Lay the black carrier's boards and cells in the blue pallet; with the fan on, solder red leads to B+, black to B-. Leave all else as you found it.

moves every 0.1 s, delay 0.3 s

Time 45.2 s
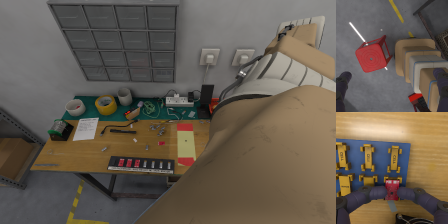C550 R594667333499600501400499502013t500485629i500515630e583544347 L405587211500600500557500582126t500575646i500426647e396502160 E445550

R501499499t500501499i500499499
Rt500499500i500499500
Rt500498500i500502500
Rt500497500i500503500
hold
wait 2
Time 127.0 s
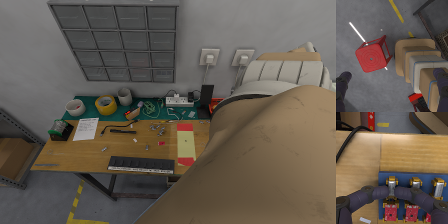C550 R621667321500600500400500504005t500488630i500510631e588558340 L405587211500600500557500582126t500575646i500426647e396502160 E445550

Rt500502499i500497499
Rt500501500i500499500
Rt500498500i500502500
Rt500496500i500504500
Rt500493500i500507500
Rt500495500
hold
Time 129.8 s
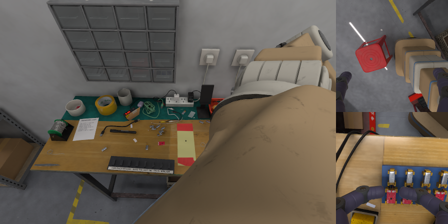C550 R621656321500600500400500504019t500482630i500518631e587550343 L405587211500600500557500582126t500575646i500426647e396502160 E445550

hold
hold
hold
hold
hold
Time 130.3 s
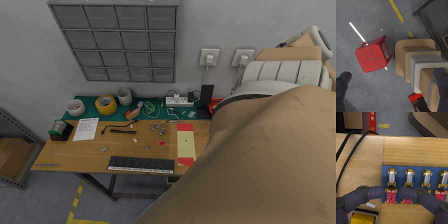C550 R621656321500600500400500504019t500482630i500518631e587550343 L405587211500600500557500582126t500575646i500426647e396502160 E445550

hold
Rt500499500
hold
hold
hold
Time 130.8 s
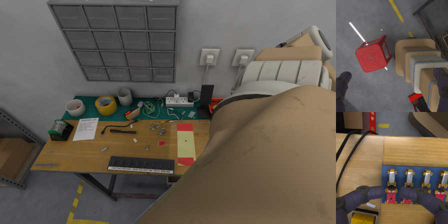C550 R621656321500600500400500504019t500482630i500518631e587550343 L405587211500600500557500582126t500575646i500426647e396502160 E445550

hold
R493492499
R484484499500499500500
R474476500500493500500t500501500
R468471501500486500500
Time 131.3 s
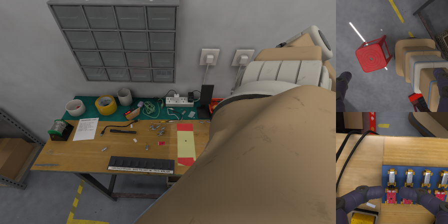C550 R620656321500600500400500504020t500481630i500518631e587550343 L405587211500600500557500582126t500575646i500426647e396502160 E445550

R464470502500477501500
R462473503500471501500
R461476506500467501500
R460480509499466501500
R459484511499466500500
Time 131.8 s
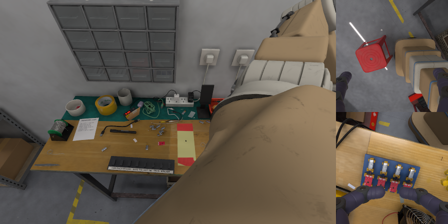C550 R604642322500600501402500478019t500482630i500518631e583533348 L405587211500600500557500582126t500575646i500426647e396502160 E445550

R457487513500465500500
R456489514500465501500
R456491515499466501500
R456492516500466500500e478483503
R456492517500467500500
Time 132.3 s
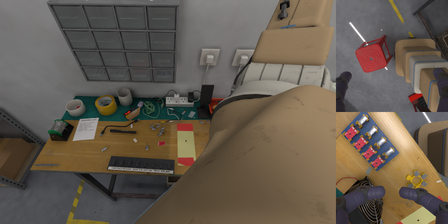C550 R582634328500600500435501424019t500482630i500518631e574514349 L405587211500600500557500582126t500575646i500426647e397502160 E445550

R455491516500468500500
R458491515500471501500
R466494512500478501500
R477496508500487501500
R488497504500494500500
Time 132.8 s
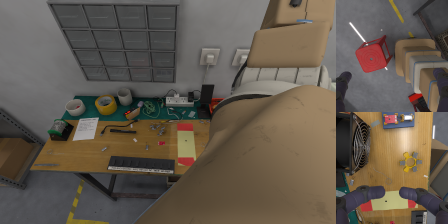C550 R558629337501600500491500400019t500482630i500518631e563505350 L405587211500600500557500582126t500575646i500426647e397501160 E445550

R497498500500498500500
hold
hold
Rt500499500
Rt500489507i500510507
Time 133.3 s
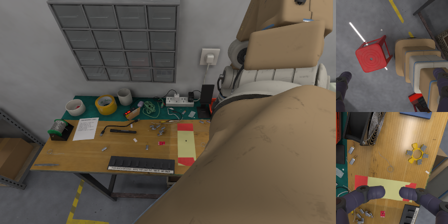C550 R550628340501600500509500400019t500482630i500518631e557503351 L406587211500600500557500582126t500575646i500426647e397501159 E445550

Rt500462513i500538514
Rt500434504i500568506
Rt500431490i500572492
Rt500453485i500550486
Rt500478488i500526486
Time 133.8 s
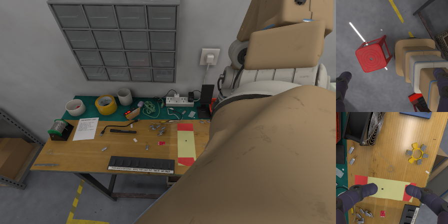C550 R550628340500600500509500400061t500460641i500538642e557503351 L406587211500600500557500582126t500575646i500426647e397501159 E445550

Rt500492495
hold
B499499499
B493495490
B484487476
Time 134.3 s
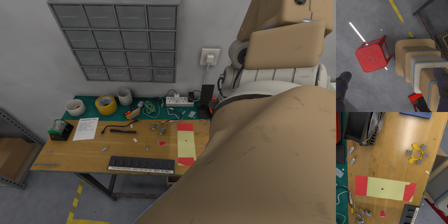C550 R550628340500600500509500400126t500399627i500601630e557503351 L406587211500600500557500582126t500575646i500426647e397501160 E445550

B475480464
B473479462
R504500501 B480484471
B490492484
B492492487
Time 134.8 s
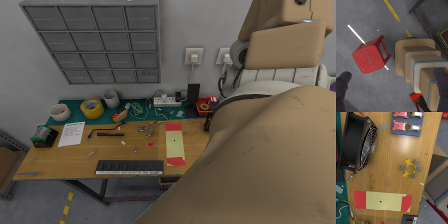C550 R551628340501600500509500400126t500398627i500602629e555503351 L407587210500600500557500582126t500575646i500426647e397501158 E445550

B486486478
B479479468
B476477464
B481481471
B489489483
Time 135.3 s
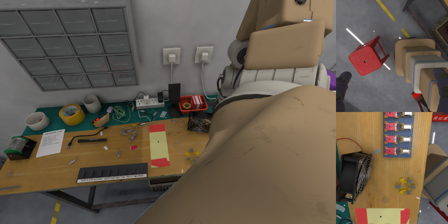C550 R551627341501600500509500400126t500398627i500602629e557503352 L406588211501600500557499582126t500575646i500426647e399502158 E445550

B493492488
B490486481
B483478469
B479474464
B482478470
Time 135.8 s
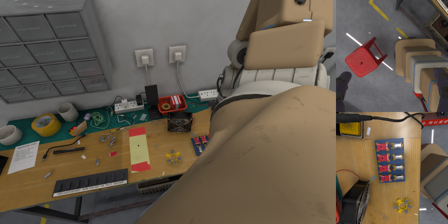C550 R549628340500600500509500400126t500398627i500602629e556503351 L405587210500600500557500582126t500575646i500426647e397502158 E445550

B490487482
B495492489
B492487482
B486478470
B483473463
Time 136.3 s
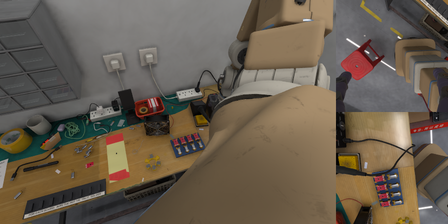C550 R548628340499600500509500400126t500398627i500602629e554503350 L404586210499600500557501582126t500575646i500426647e394501158 E445550

B484474466
B490482477
B495491489
B494488485
B490478472
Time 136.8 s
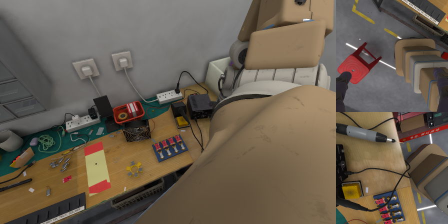C550 R549629340500600500509500400126t500398627i500602629e554503350 L405586210499600499557501582126t500575646i500426647e395501157 E445550

B487471463
B486471465
B490480476
hold
hold
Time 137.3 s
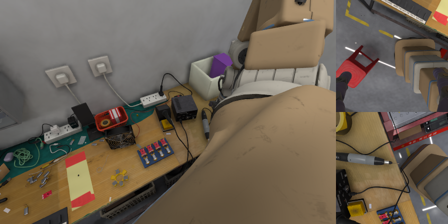C550 R551628341501600500509500400126t500398627i500602629e555503351 L406587211500600500557500582126t500575646i500426647e397501158 E445550

hold
hold
hold
hold
hold
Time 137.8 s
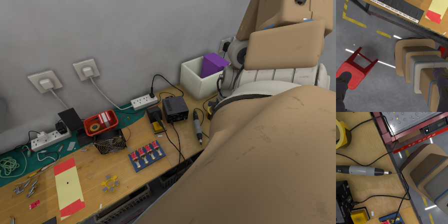C550 R550627340501600500509500400126t500398627i500602629e558503352 L405587211500600500557500582126t500575646i500426647e398502160 E445550

hold
hold
hold
R495501509501500500500t500508507i500491506
R488503519502499500500t500512510i500487508
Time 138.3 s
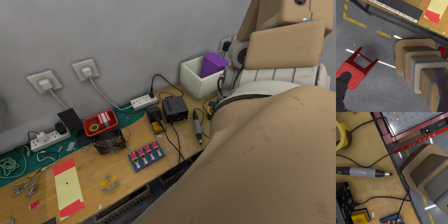C550 R550628340500600500509500400126t500398627i500602629e557503351 L405587211500600500557500582126t500575646i500426647e397501160 E445550

R483504528505498501500t500511509i500487508
R480504532508497501500t500507505i500489507
R478505534510496501500t500506504e489509507
R477505535511495502500t500501501i500499501e489511507
R477506535511495502500t500509505i500487506e491512508
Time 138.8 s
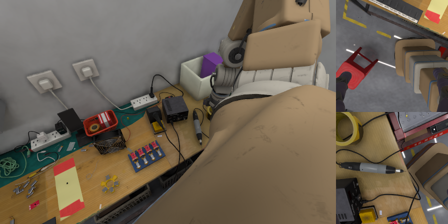C550 R544630350500600505511505401126t500409636i500590636e556504352 L406587211500600500557500582126t500575646i500426647e397501159 E445550

R479505534511495502500t500503502i500498501e493513507
R479506535512495503500t500511505i500482507e493515507
R478505535512495503500t500498499i500503499
R478505535511496503500t500498499i500504498
R479505533509496502500
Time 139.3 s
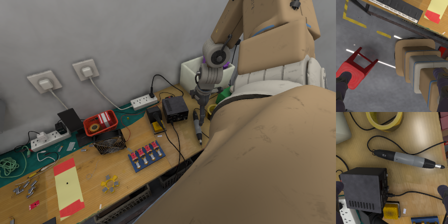C550 R532634370496597523519524405126t500417641i500580642e551510356 L406587210500600500557500582126t500575646i500426647e397501159 E445550

R483504527506497502500i500505498
R487502521
R493500511
hold
R500498499
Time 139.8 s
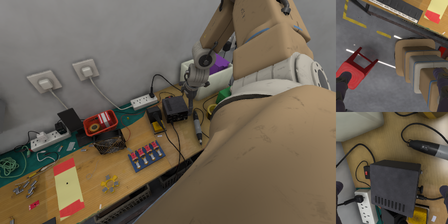C550 R521637387490592537524538411126t500416640i500584641e547518359 L406587210500600500557500582126t500575646i500426647e397501159 E445550

hold
hold
Re513505500
Re527515500
Re535520498
Re532524497
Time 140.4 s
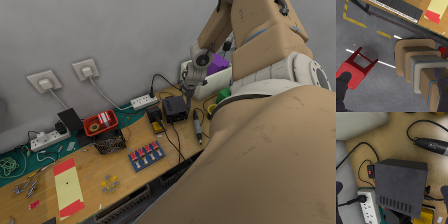C550 R520637389490592537524539411126t500416640i500584641e546519359 L406587210500600500557500582126t500575646i500426647e397501159 E445550

Re530525495
Re524524495
Re518520495
Re512516497
Re509513496
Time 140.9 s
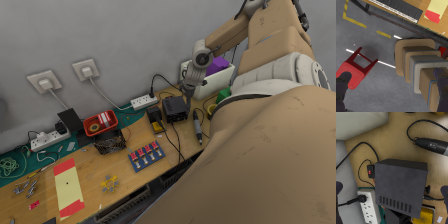C550 R519637389489592537524539411126t500416640i500584641e563529358 L406587210500600500557500582126t500575646i500426647e397501159 E445550

Re505509498 Le499501501
hold
hold
hold
hold
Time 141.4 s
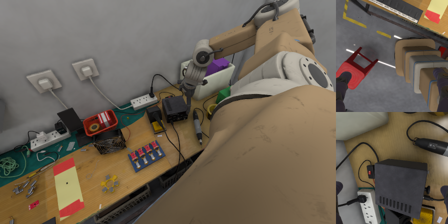C550 R520637389490592537524539411126t500416640i500584641e570538355 L406586210500600500557500582126t500575646i500426647e397501159 E445550

R500508500
R500519501e475492510
R499525500e454484516
R499521501501501500500e435476516
R501509501e445482509
Re476490502
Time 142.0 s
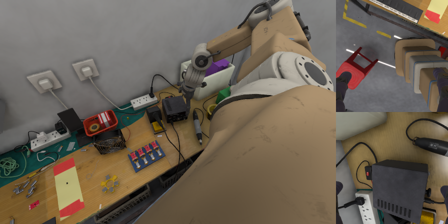C550 R519642390490592537524539411126t500416640i500584641e565537357 L406587211500600500557500582126t500575646i500426647e397501159 E445550

hold
hold
R501499499
R500494499
R501485497
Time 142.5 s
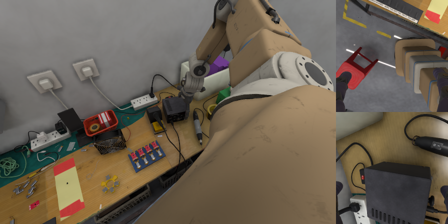C550 R520648391490592538523539411126t500416640i500584641e546529361 L406587210500600500557500582126t500575646i500426647e397501159 E445550

R502475494
R504468492500499500500e512475494
R505469491
R504476491
R504485493
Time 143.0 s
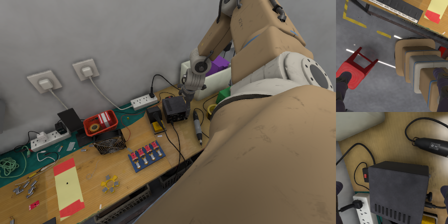C550 R520642390490592538523539411126t500416640i500584641e549525360 L406587210500600500557500582126t500575646i500426647e397502159 E445550

R502492496
hold
hold
hold
Re515509499
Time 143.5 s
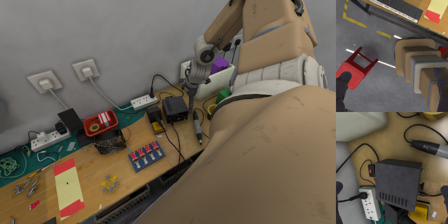C550 R522632386490592538524539411126t500416640i500584641e554516358 L406587210500600500557500582126t500575646i500426647e397502159 E445550

Re528520498
Re533525496
R501498500e530529495
Re528531493
Re525534492
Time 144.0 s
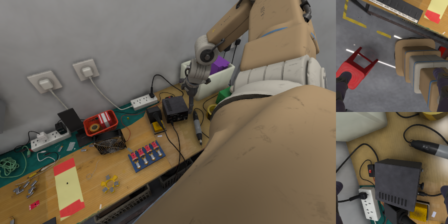C550 R522632386490592538524539411126t500416640i500584641e560520357 L406587210500600500557500582126t500575646i500426647e397502159 E445550

Re520533492
Re512523494
hold
hold
hold
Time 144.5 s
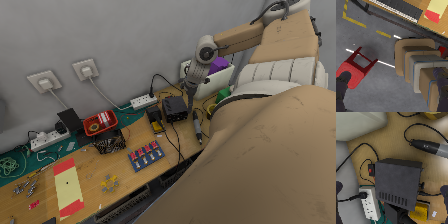C550 R521632386489592538524539411126t500416640i500584641e574537353 L406587210500600500557500582126t500575646i500426647e397502159 E445550

R503499500e501504500
R504501504501501500500e505514496
R503505506501502500500e506527494
R499509504500501500500
R494510501
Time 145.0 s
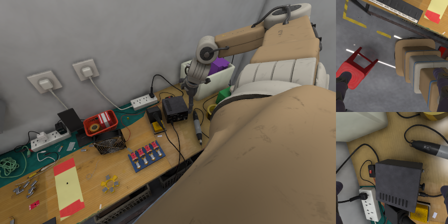C550 R522633387490592538524539411126t500416640i500584641e576540352 L406587211500600500557500582126t500575646i500426647e397502159 E445550

R495507499500499500500
R497502498500499500500
hold
hold
hold
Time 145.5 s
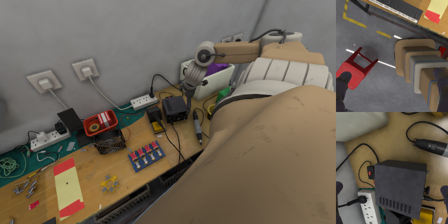C550 R520637389490592538524539411126t500416640i500584641e577553350 L406587210500600500557500582126t500575646i500426647e397501159 E445550

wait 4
R501508500
R501518502
R500527503
R500531503
R500529501
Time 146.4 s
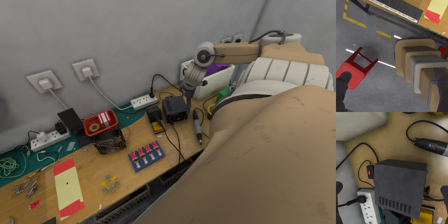C550 R520639389490592538524539411126t500416640i500584641e577555349 L406587211500600500557500582126t500575646i500426647e397501159 E445550

R501525500
R500518499
R500511498
R500505498
hold
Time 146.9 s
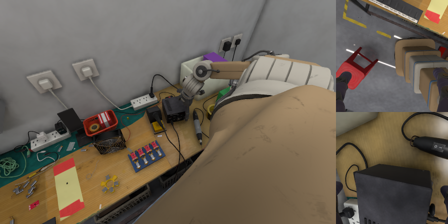C550 R520655391490592537524539411126t500416640i500584641e575567346 L406587210500600500557500582126t500575646i500426647e397501159 E445550

hold
hold
Rt500511506i500487506
hold
Rt500511505i500488505
Rt500497498i500502499
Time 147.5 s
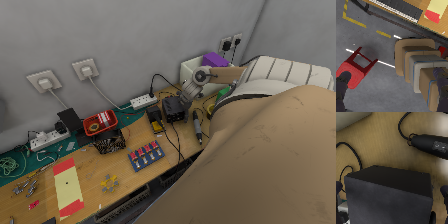C550 R520658391490592538524539411126t500416640i500584641e574570345 L406587211500600500557500582126t500575646i500426647e397501159 E445550

Rt500510503i500482505
Rt500525507i500458507
R501498499t500538508i500441503
Ri500444502
Rt500544506i500439499
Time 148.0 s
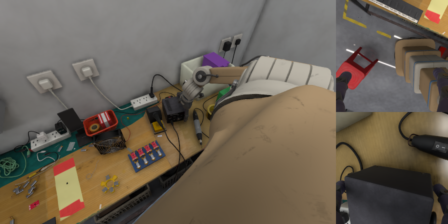C550 R520658391490592538524539411126t500422643i500573646e574570345 L406587210500600500557500582126t500575646i500426647e397501159 E445550

Rt500542506i500440500
Rt500540506i500443501
R501502498t500537506i500447502
Rt500534506i500450503
Rt500532506i500453503
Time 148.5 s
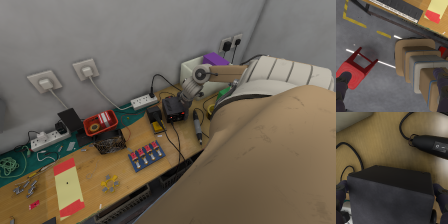C550 R520657391490593536524538410126t500426645i500571647e574569345 L406587211500600500557500582126t500575646i500426647e397502160 E445550

Rt500530506i500456504
Rt500529506i500457504
Ri500458504
Rt500528506i500459504
hold
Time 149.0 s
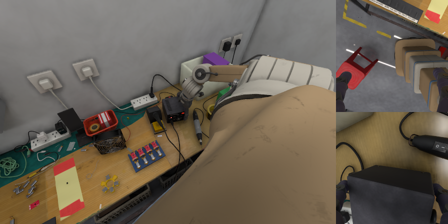C550 R520657391490593536524538410126t500425645i500571647e574569345 L406587211500600500557500582126t500575646i500426647e397502160 E445550

Rt500514504i500480504
Rt500501500i500500501
Rt500498500i500502500
Rt500497500i500504500
Rt500493497i500508496
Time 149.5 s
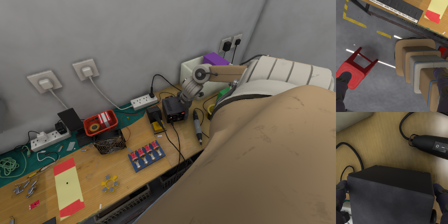C550 R520657391490593536524538410126t500425645i500572646e574569345 L406587211500600500557500582126t500575646i500426647e397501160 E445550

Ri500508496
Ri500505497
Rt500500499
Rt500502501
hold
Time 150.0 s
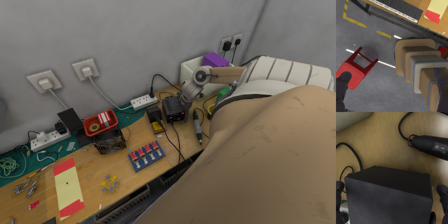C550 R520658391490592537524539411126t500416641i500580643e574569345 L406587211500600500557500582126t500575646i500426647e397501159 E445550

hold
hold
hold
hold
R500493499
